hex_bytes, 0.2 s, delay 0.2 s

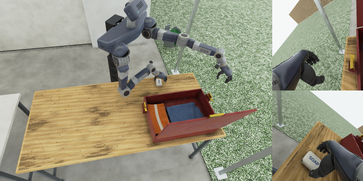R 263 1201 1050, -1 100 8, 98 0 18, 77, tips 15 1 125, 21 93 125, 4 93 125, -13 93 122, -28 95 107. L 736 998 883, 1 100 -1, -82 1 57, 52, tips 15 -14 124, 21 -80 125, 4 -81 126, -12 -80 122, -28 -83 109. Base. Camera 1262, 2 80 60, 100 -3 0

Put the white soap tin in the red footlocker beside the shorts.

80780783B7F28088AB31B800800800800800800800800800800800800800800800800800800800800800757800800800800800800800800800800800800800800800800800800
